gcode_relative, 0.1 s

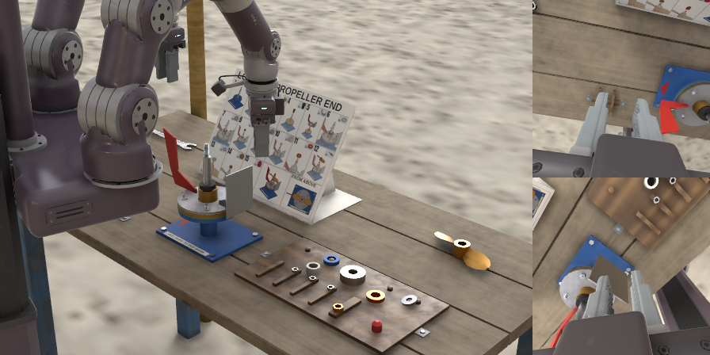R 434 5 257, 1 1 -100, -42 -91 -2, 24. L 401 413 308, 0 0 -100, 26 -97 0, 30. Base. Camera -368 -1419 945, 45 79 -42, 87 -50 0

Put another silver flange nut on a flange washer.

T1 G91 G1 X1.5 Y-17.8 Z-19.7 A-0.2 B-0.3 C4.6 S23.8
